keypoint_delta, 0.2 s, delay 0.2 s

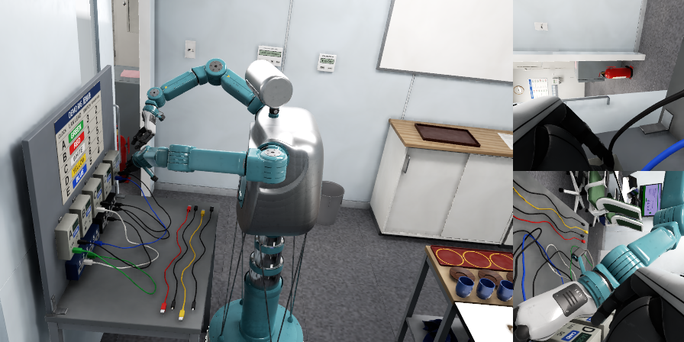R -406 824 1708, -59 73 -35, 51 0 -86, 14, tips 15 26 124, 15 67 125, 6 44 74. L -458 958 1706, -72 70 5, -2 5 -100, 0, tips 12 -35 124, 17 -57 126, 7 -45 62. Base. Camera 1138, 5 46 88, 99 -10 0

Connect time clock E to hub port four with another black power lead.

R510504501497500503501500495t500500500i500500500m500500500 L500497500501500496501499506t500504500i500497500m500500501 B500500500
